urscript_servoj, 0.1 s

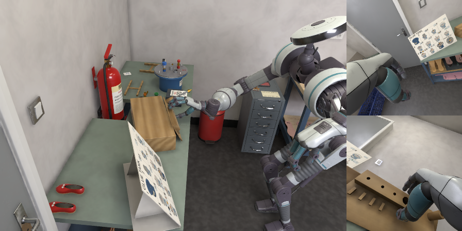R joints 51 44 -45 117 -52 -44 91, 778 -153 100, 89 10 -45, 45 5 89, 64, tips 21 16 153, 30 100 154, 6 101 155. L joints 6 68 73 127 79 -108 26, 417 593 382, 0 0 -100, -97 -26 0, 40, tips 21 -27 153, 30 -88 155, 6 -88 154. Torso joints 399. Base. Camera 915 1227 1006, -8 -82 -56, -100 8 3
servoj([0.8893, 0.7691, -0.7879, 2.0369, -0.9110, -0.7675, 1.5872]) # right
rq_move(117) # right
set_thumb([0.021, 0.016, 0.153]) # right
set_index([0.030, 0.100, 0.154]) # right
set_middle([0.006, 0.101, 0.155]) # right
servoj([0.1088, 1.1912, 1.2782, 2.2110, 1.3803, -1.8821, 0.4462]) # left
rq_move(169) # left
set_thumb([0.021, -0.027, 0.153]) # left
set_index([0.030, -0.088, 0.155]) # left
set_middle([0.006, -0.088, 0.154]) # left
set_torso([0.399])
set_base([0.000, 0.000, 0.0000])

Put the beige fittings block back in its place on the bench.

servoj([0.8935, 0.7617, -0.7874, 2.0233, -0.9137, -0.7598, 1.5900]) # right
set_index([0.030, 0.101, 0.154]) # right
rq_move(168) # left
set_base([0.000, 0.000, -0.0003])
